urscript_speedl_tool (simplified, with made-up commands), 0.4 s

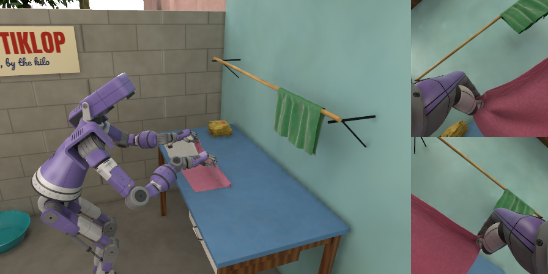R 64 853 1503, 74 62 26, 59 -78 21, 0, tips 13 47 120, 17 56 125, 3 57 124, -13 51 122. L -39 852 1793, 74 62 26, -58 78 -21, 0, tips 15 -49 121, 17 -58 126, 4 -52 125, -13 -49 122. Base. Camera 1804, 1 42 91, 100 -3 0

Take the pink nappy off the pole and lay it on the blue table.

right: speedl(in_tool([0.000, -0.087, -0.005, 0.09, 0.01, 0.01]), a=5)
right: rq_move(255)
right: set_thumb([0.000, 0.000, 0.000])
right: set_index([0.000, 0.000, 0.000])
right: set_middle([0.000, 0.000, 0.000])
right: set_ring([0.000, 0.000, 0.000])
left: speedl(in_tool([0.001, 0.086, -0.005, -0.07, 0.00, 0.00]), a=5)
left: rq_move(255)
left: set_thumb([0.000, 0.000, 0.000])
left: set_index([0.000, 0.000, 0.000])
left: set_middle([0.000, 0.000, 0.000])
left: set_ring([0.000, 0.000, 0.000])
set_base([0.000, 0.000, 0.000])
